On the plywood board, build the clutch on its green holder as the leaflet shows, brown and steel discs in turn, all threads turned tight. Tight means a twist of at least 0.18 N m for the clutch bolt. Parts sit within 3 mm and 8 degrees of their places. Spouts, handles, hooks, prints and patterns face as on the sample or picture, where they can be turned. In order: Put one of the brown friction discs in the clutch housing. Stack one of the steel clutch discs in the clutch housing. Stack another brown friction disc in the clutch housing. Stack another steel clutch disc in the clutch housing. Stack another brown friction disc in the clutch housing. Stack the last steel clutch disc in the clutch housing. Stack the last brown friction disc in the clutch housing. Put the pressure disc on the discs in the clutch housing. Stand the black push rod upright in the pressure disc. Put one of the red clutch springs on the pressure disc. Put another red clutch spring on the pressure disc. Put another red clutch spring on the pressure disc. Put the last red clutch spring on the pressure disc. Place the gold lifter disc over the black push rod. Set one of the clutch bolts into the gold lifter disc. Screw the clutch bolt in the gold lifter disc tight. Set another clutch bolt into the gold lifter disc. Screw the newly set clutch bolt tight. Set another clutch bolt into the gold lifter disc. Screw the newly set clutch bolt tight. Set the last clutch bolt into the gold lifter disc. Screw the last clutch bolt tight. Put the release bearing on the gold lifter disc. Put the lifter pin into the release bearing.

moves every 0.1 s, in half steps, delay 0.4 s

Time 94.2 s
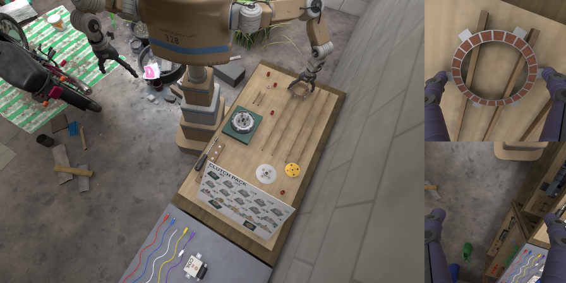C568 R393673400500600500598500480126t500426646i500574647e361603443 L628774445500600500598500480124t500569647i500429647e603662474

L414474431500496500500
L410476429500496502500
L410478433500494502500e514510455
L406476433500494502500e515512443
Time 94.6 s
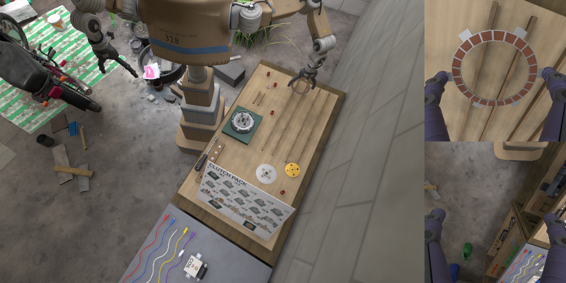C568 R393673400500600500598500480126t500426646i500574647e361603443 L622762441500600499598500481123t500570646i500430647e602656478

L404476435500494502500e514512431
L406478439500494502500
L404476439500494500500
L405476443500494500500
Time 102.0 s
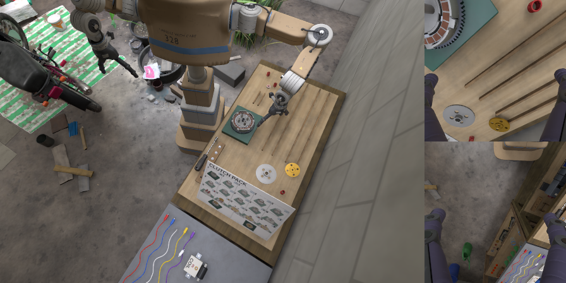C568 R393673400500600500598500480126t500426646i500574647e361603444 L572746377499600500591501542126t500584640i500417641e598656418

hold
L498496500500500498500
hold
hold
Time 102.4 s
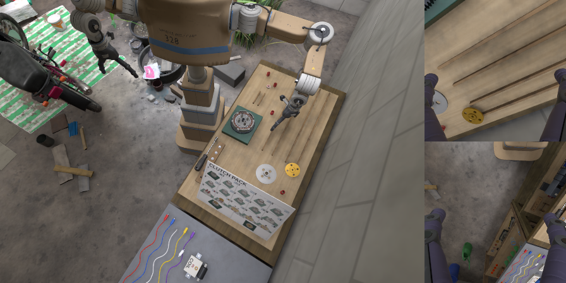C568 R393673399500600500598500480126t500426646i500574647e361603444 L585746374499600500585501553126t500584640i500417641e599657421

hold
B502498501
B507495503
B512491506
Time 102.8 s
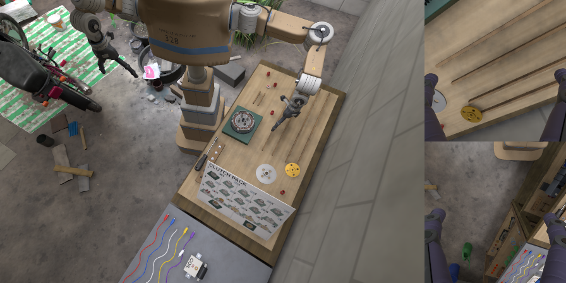C568 R393673400500600500598500480126t500426646i500574647e361603444 L586746374500600500585500553126t500584640i500417641e599657421

B517488509
B523484511
B527481513
B532477516
B536474518
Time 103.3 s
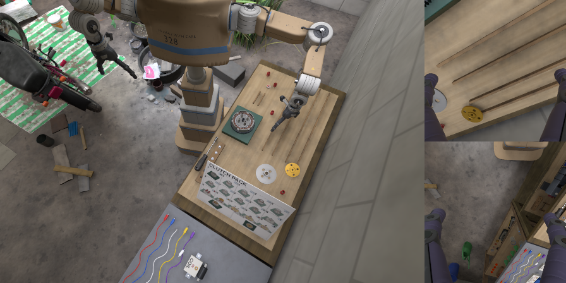C568 R392673397500600500598500481126t500426646i500574647e359603441 L584746373500600500584500554126t500584640i500417641e597657420

B539472519
B541471520
B545468522
B547467523
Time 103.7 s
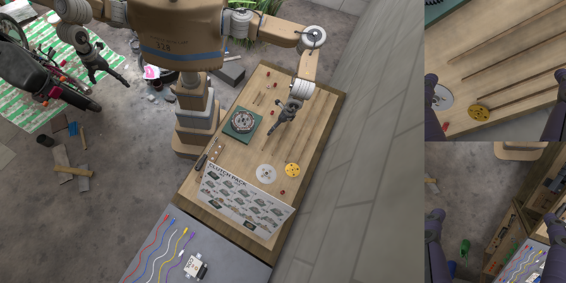C568 R386673387500600500599500484126t500426646i500574647e350603427 L579746369500600500582500557126t500584640i500417641e589657416

B548466524
B549466524
B548466524
B549466524
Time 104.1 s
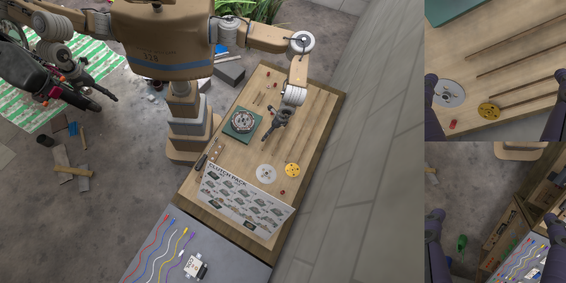C568 R376673369500600500599500490126t500426646i500574647e338603406 L570746361500600500579500561126t500584640i500417641e577657408

B547467523
B546468523
B545468522
B542470520
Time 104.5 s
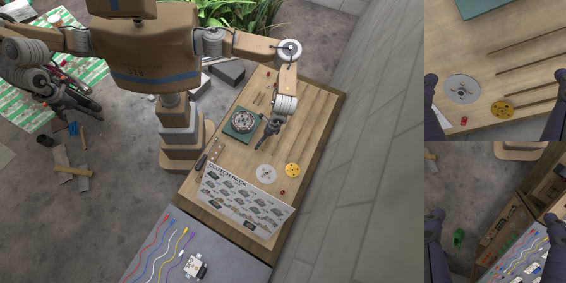C568 R364673342500600500600500498126t500426646i500574647e325603380 L559746350500600500574500567126t500584640i500417641e564657399

B538473519
B535476518
B531478515
B526481513
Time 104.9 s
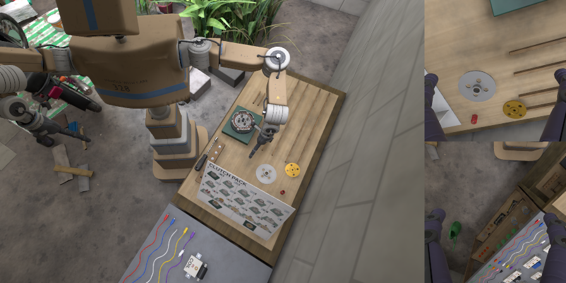C568 R356673319500600500600500504126t500426646i500574647e315603354 L550746340500600500569500572126t500584640i500417641e551657389

B522484511
L498496504 B517488509
B512491506
B507495503
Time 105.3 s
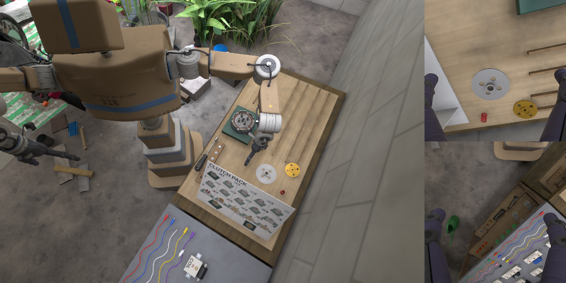C568 R351673301500600500600500509126t500426646i500574647e307603334 L543746332500600500565500576126t500584640i500417641e542657382

hold
hold
hold
hold
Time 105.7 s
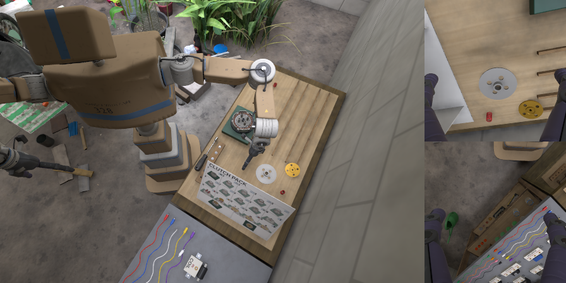C568 R349673292500600500599500512126t500426646i500574647e304603324 L540746328500600500563500577126t500584640i500417641e538657378

hold
hold
Lt500499501i500501501
Lt500496503i500504503
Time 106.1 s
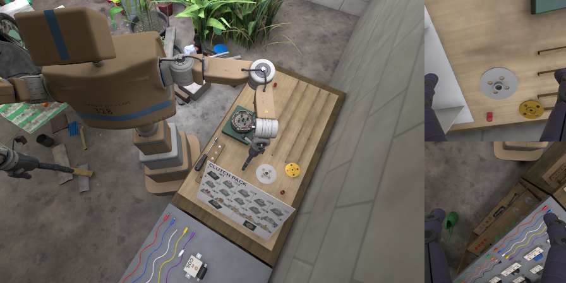C568 R349673291500600500599500512126t500426646i500574647e304603323 L540746328500600500563500577126t500584640i500417641e537657377

Lt500493505i500507505
Lt500492505i500508505
Lt500494503
hold
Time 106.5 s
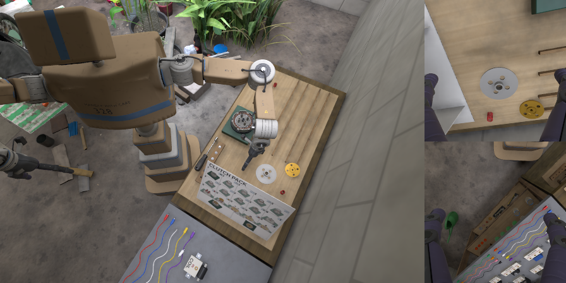C568 R349673291500600500599500512126t500426646i500574647e304603323 L540746327500600500563500577126t500584640i500417641e537657377

hold
Li500501500
Lt500496500i500505500
L500498500t500488500i500512500
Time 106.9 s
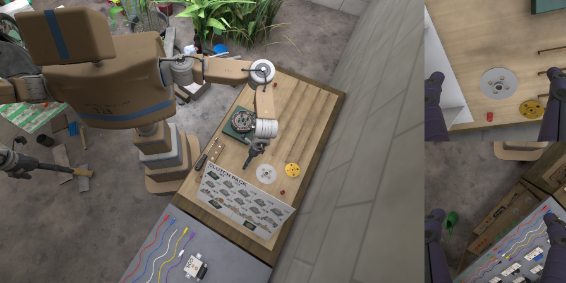C568 R349673291500600500599500512126t500426646i500574647e304603323 L540746327500600500563500577126t500576646i500424646e537657377

L502500500500498500500t500488500i500511500
L506504496500496500500t500490500i500511500
L508508494500496500500t500493500i500510500
L512510491500494500500t500495500i500511500
L514512491500492500500t500495500i500511500
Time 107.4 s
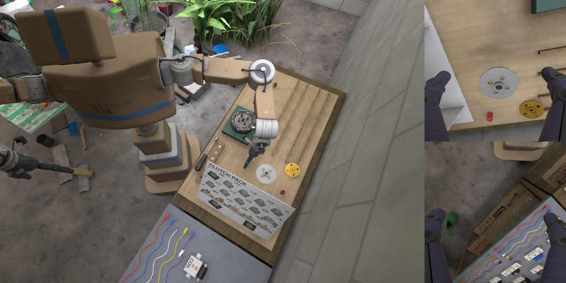C568 R349673291500600500599500512126t500426646i500574647e304603323 L540746327500600500563500578116t500566646i500434647e537657376

L517516487500490498500t500494500i500511500
L519518487500488498500t500493500i500511496
L519518485498486500500t500492500i500511491
L519518485498486500500t500492499i500513484
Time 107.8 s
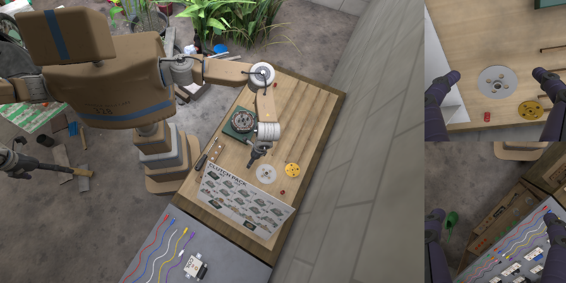C568 R349673291500600500599500512126t500426646i500574647e304603323 L542748325500600500560500580094t500557646i500447647e537657374

L519518485500486498500t500492496i500511487
L517516487500486498500t500492493i500510492
L517516487500484500500t500492490i500503497
L517516487498486500500t500488487i500503499
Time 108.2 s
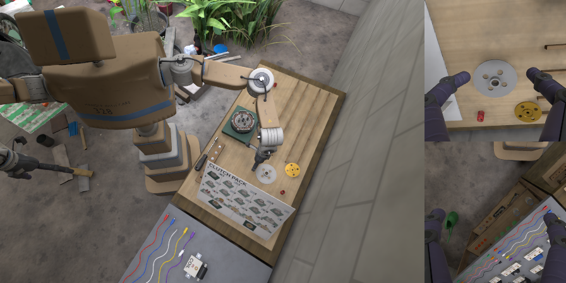C568 R349673291500600500599500512126t500426646i500574647e304603323 L547753322500600500553500585070t500548646i500462641e536658369

L519516485498486498500t500490491
L521518485500486498500t500492494
L519518483500486500500t500498503i500507498
L519518485500488500500t500507505i500501500
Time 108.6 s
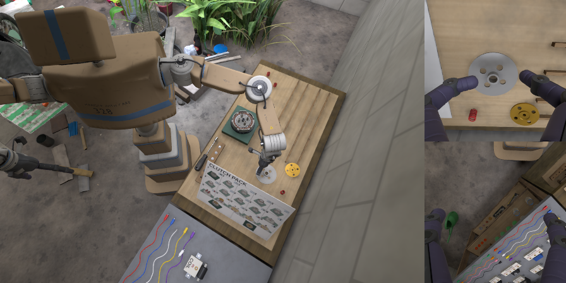C568 R349673291500600500599500512126t500426646i500574647e304603323 L551757319500600501543500590049t500537638i500472630e534661363

L517518487500490498500t500502499
L513518489500490498500t500499496
L510516493t500496496
L506514496
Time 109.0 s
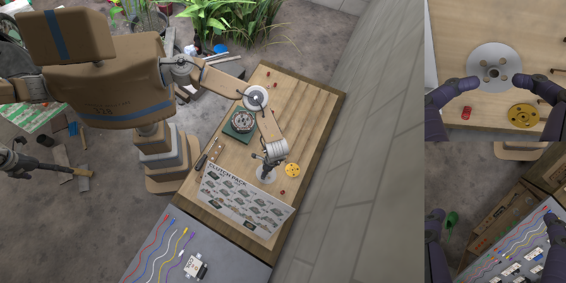C568 R349673291500600500599500512126t500426646i500574647e304603323 L556762315500600500534500594037t500529632i500476629e531664356

L504512498t500497500
L500510500t500498500
L498508502
L496504504
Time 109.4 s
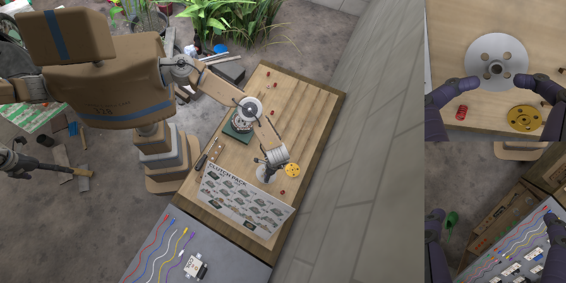C568 R349673291500600500599500512126t500426646i500574647e304603323 L559766312500600501529499596039t500529630i500474630e527669349

L496500504
hold
hold
hold
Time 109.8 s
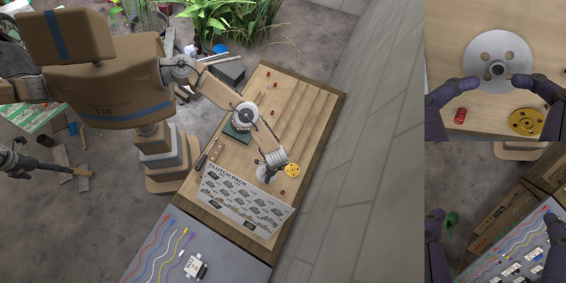C568 R349673291500600500599500512126t500426646i500574647e304603323 L560769312500600500529500596037t500527630i500474630e524672346

hold
L494494504
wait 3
L496510504
L498524504500498500500
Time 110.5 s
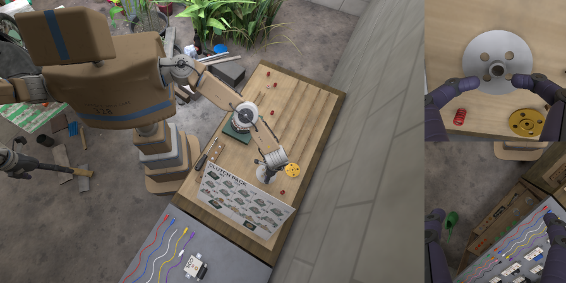C568 R349673291500600500599500512126t500426646i500574647e304603323 L560769312500600500529499596037t500527630i500474630e524673346

L498528504
L496524504
L496518504
L496512504
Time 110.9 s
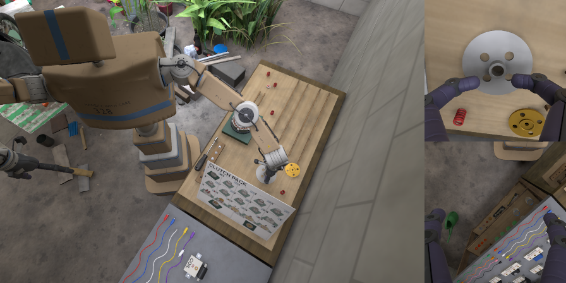C568 R349673291500600500599500512126t500426646i500574647e304603323 L560770312500600500529500596037t500527630i500474630e524673346

hold
hold
hold
Lt500495500i500504500
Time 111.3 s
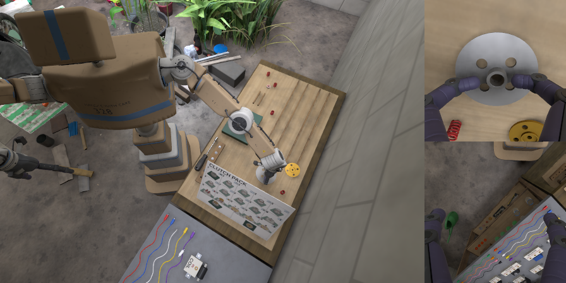C568 R349673291500600500599500512126t500426646i500574647e304603323 L560776312500600501528499596037t500527630i500474630e519680343

hold
Li500504500
Lt500497500i500504501
Li500504501
Lt500498500i500505500
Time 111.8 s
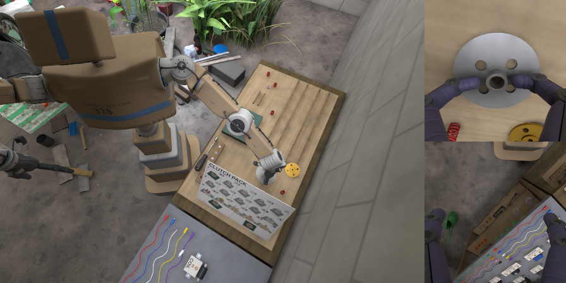C568 R349673291500600500599500512126t500426646i500574647e304603323 L560777312500600501528499596035t500526630i500475630e518681342

Lt500497500i500505500
Lt500500499i500502499
Lt500498498i500505497
Lt500495497i500509495
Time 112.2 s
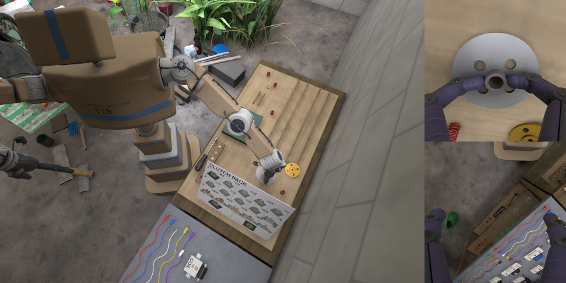C568 R349673291500600500599500512126t500426646i500574647e304603323 L560777312500600501528499596026t500522630i500479631e518681342

Lt500494497i500510495
Lt500493497i500511495
Lt500493497
Lt500494498i500509497
Lt500497499i500505498
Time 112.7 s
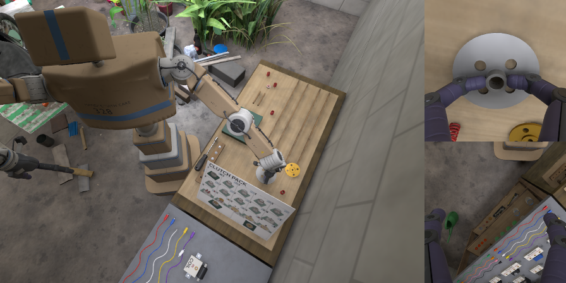C568 R349673291500600500599500512126t500426646i500574647e304603323 L560777312500600501528499596022t500521629i500482630e518681342

L496488502i500505498
L496476502
L494458508
L493436514
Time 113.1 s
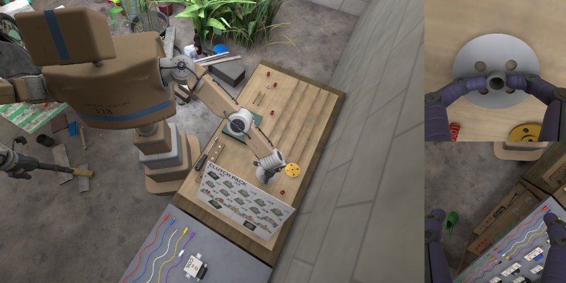C568 R349673291500600500599500512126t500426646i500574647e304603323 L560777312500600501528499596021t500520629i500483630e518681342

L482430535500502502500i500506497
L472438566500506502500t500495498i500507497
L463450588500510500500i500509496
L459458598500510500500t500494497i500510495
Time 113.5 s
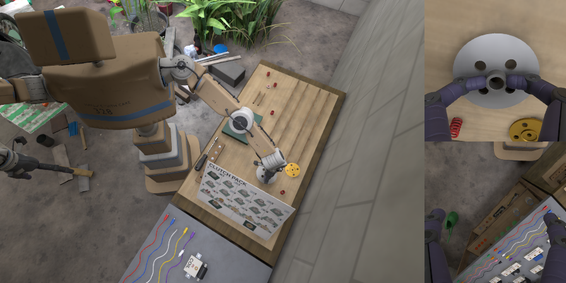C568 R349673291500600500599500512126t500426646i500574647e304603323 L560774312500600500528499596021t500520630i500483631e521677344

L457466599500510502500t500493497i500511495
L458470601500510502500t500492496i500512494
L458470601500510502500
L458470605502512502500i500513494
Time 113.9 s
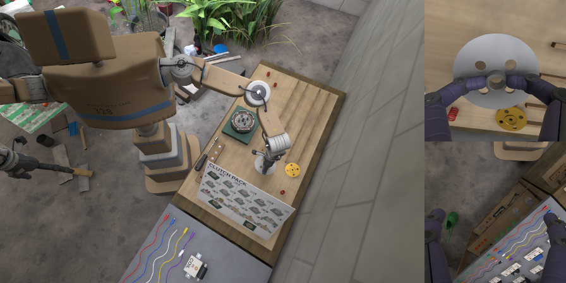C568 R349673291500600500599500512126t500426646i500574647e304603323 L556762324501600500532500595021t500520630i500483630e535665366

L458474603502512504500
L458476605502512504500e481480597
L458480603500510502500
L458486603500510502500
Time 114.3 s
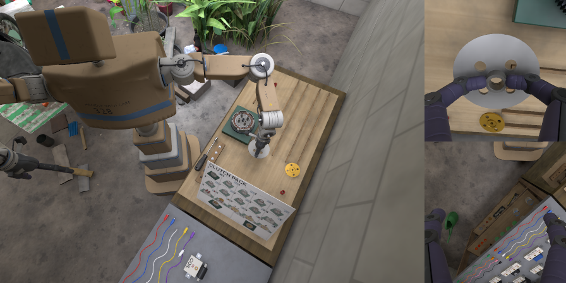C568 R349673291500600500599500512126t500426646i500574647e304603323 L549756341502600499538500593020t500520629i500483630e538658390

L460492600502510502500
L463496588502508502500
L470500570500506502500e465490554
L481504549
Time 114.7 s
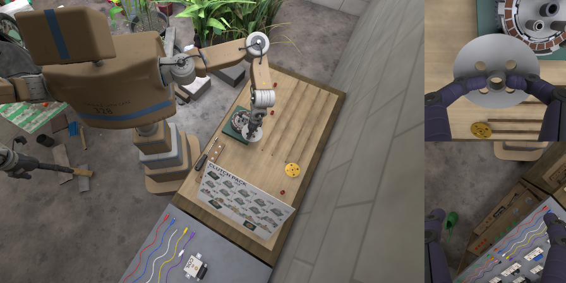C568 R349673291500600500599500512126t500426646i500574647e304603323 L540750364501600499546500589020t500520629i500483631e534653411

L489506527
L495502512
hold
hold
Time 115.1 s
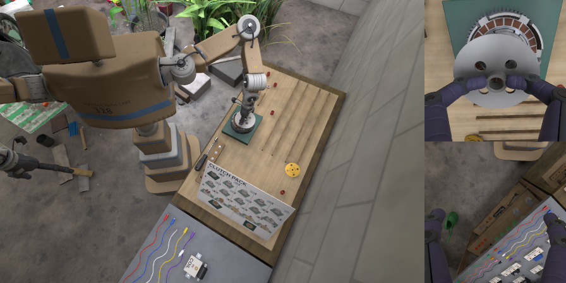C568 R349673291500600500599500512126t500426646i500574647e304603322 L533750383500600500552500586020t500520629i500483631e526649426

hold
hold
hold
L500498500
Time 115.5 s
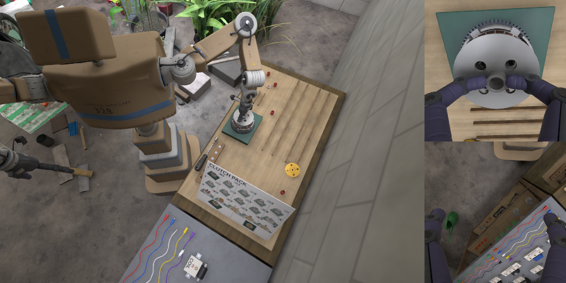C568 R349673291500600500599500512126t500426646i500574647e305603322 L532751386500600500552500585020t500520629i500483631e524648429

hold
hold
hold
L496502502498502498500
L498506504496502498500
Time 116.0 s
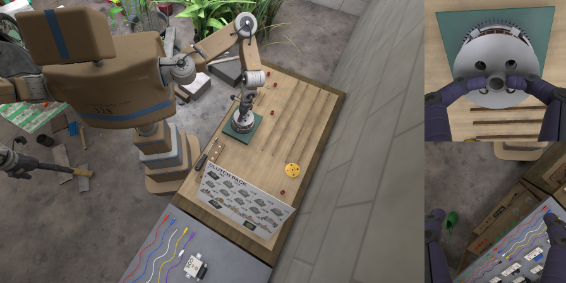C568 R349673291500600500599500512126t500426646i500574647e304603323 L532751386500600500552500585020t500520629i500483631e524649429

L498506504496502498500
L498504502
L498504502
L498506502
L498506502
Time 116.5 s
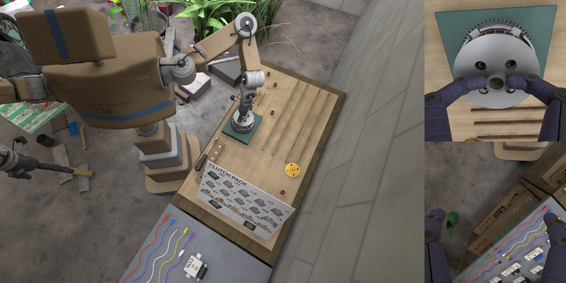C568 R349673291500600500599500512126t500426646i500574647e304603323 L532752386500600499553501585020t500520629i500483631e523649429

L498504500
L498502500
hold
hold
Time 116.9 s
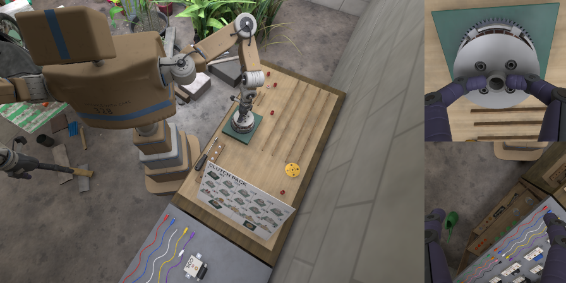C568 R349673291500600500599500512126t500426646i500574647e304603323 L532754386501600498553501585020t500520629i500483631e523650429

hold
L498506502
L498514504
L498522502
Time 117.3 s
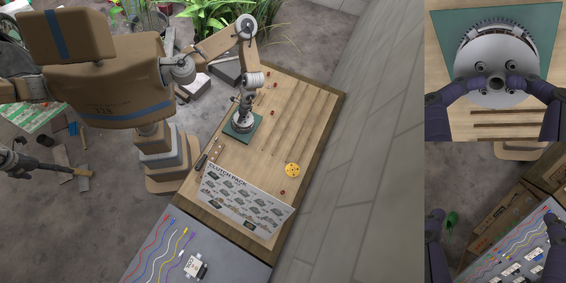C568 R349673291500600500599500512126t500426646i500574647e304603323 L532755386501600498553501585020t500520629i500483631e524650429

L496522502
L498518500
L498512500
L498504502
hold
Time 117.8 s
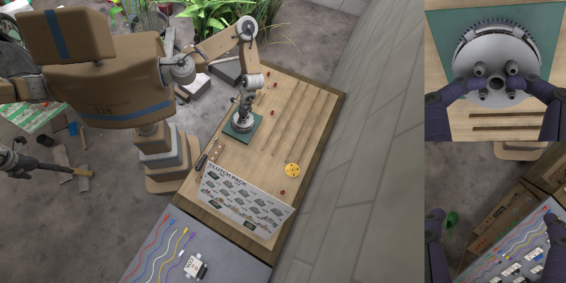C568 R349673291500600500599500512126t500426646i500574647e304603323 L532758386501600498553501585020t500520629i500483631e525651427

hold
hold
Lt500496499i500507497
Lt500501500i500501500
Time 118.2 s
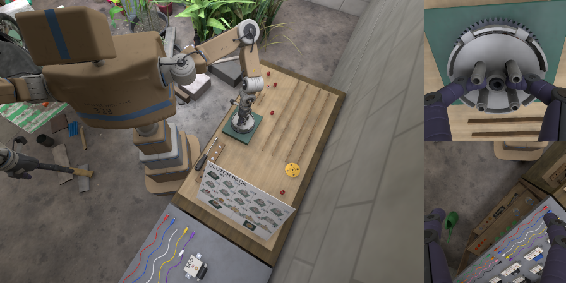C568 R349673291500600500599500512126t500426646i500574647e304603323 L532762386501600498553501585020t500520629i500483631e526653426

Lt500502500i500498500
Lt500504500i500496500
L498498502t500506500i500492500
hold
Lt500502500
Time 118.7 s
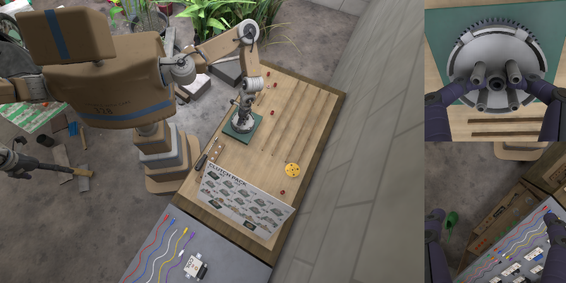C568 R349673291500600500599500512126t500426646i500574647e304603323 L532762386501600498553501585022t500521630i500483631e526653426

Lt500499500i500499499
hold
hold
hold
